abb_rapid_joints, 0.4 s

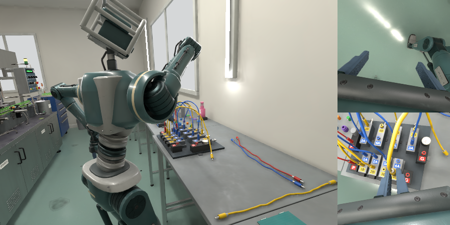R joints 126 -7 -120 116 78 -66 129, 393 39 1052, 58 -6 -81, -10 -100 0, 12. L joints 73 105 -146 127 -149 36 -128, 89 404 791, 0 -2 -100, 0 -100 2, 110. Torso joints 470. Base. Camera -364 -677 1332, 70 68 -22, 68 -73 -6
T_ROB_R: MoveAbsJ [125.6,-6.5,-120.1,115.7,78.2,-65.6,129.3], vmax, fine, tool0;
T_ROB_R: g_MoveTo 12.3;
T_ROB_L: MoveAbsJ [72.7,104.6,-145.8,127.3,-149.1,36.0,-128.2], vmax, fine, tool0;
T_ROB_L: g_MoveTo 110.0;
Set_torso [470.5];
Set_base [0.0,0.0,0.0];

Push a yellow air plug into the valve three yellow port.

T_ROB_R: MoveAbsJ [104.5,-11.3,-122.8,101.4,58.3,-70.7,125.3], vmax, fine, tool0;
T_ROB_R: g_MoveTo 0.4;
T_ROB_L: MoveAbsJ [72.7,104.7,-146.0,127.3,-149.3,35.9,-128.1], vmax, fine, tool0;
Set_base [0.1,0.1,0.0];
